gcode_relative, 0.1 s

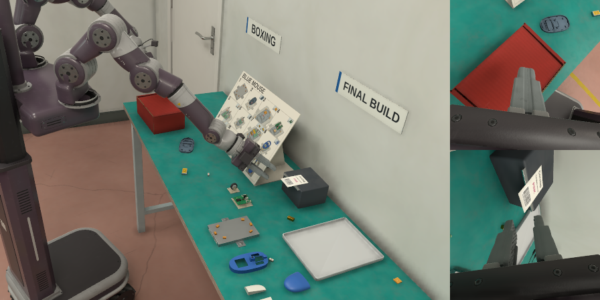R 448 -683 918, 49 -69 -53, 53 -25 81, 26. L 505 21 983, 11 -64 -76, -95 -30 11, 0. Base. Camera -497 -1381 1698, 62 59 -52, 72 -69 6

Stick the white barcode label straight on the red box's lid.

T1 G91 G1 X-1.9 Y-8.6 Z-0.7 A0.0 B-1.5 C0.8 S26.3
T2 G91 G1 X7.1 Y7.6 Z-3.7 A-1.1 B-2.7 C-1.4 S4.1
